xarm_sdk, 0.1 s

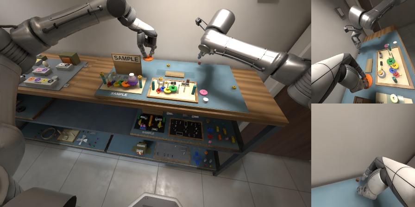R 834 -129 967, 22 30 -93, 78 -62 -1, 9, tips 16 33 134, 16 69 136, 7 47 80, -11 43 71. L 673 137 1026, 0 1 -100, -56 83 1, 0, tips 17 -41 134, 17 -63 135, 7 -48 68, -11 -47 60. Base. Camera 135 14 1299, 67 11 -74, 16 -99 0
right.set_servo_cartesian([833.8, -129.5, 966.8, -179.3, -21.7, 51.3])
right.set_gripper_position(74)
right.move_thumb(15.6, 32.6, 134.1)
right.move_index(16.4, 68.8, 135.6)
right.move_middle(6.7, 46.8, 80.3)
right.move_ring(-10.8, 43.3, 71.0)
left.set_servo_cartesian([672.9, 137.1, 1026.3, 179.5, 0.4, -146.2])
left.set_gripper_position(0)
left.move_thumb(16.9, -40.7, 133.9)
left.move_index(17.3, -63.1, 135.3)
left.move_middle(7.0, -48.4, 67.8)
left.move_ring(-10.8, -46.8, 60.2)
base.move(0.0, 0.0, 0.0)

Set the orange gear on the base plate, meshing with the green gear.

right.set_servo_cartesian([857.7, -142.8, 950.1, -180.2, -24.2, 46.6])
right.set_gripper_position(73)
right.move_thumb(15.5, 32.7, 134.1)
right.move_index(16.4, 68.8, 135.1)
right.move_middle(6.6, 47.0, 80.4)
right.move_ring(-10.8, 43.2, 70.4)
left.set_servo_cartesian([648.2, 90.7, 1018.3, 179.9, 0.1, -137.2])
left.move_thumb(17.9, -52.7, 129.9)
left.move_index(19.1, -51.5, 131.2)
left.move_middle(6.9, -48.4, 67.6)
left.move_ring(-10.8, -47.1, 60.1)
base.move(0.1, -0.1, 0.0)
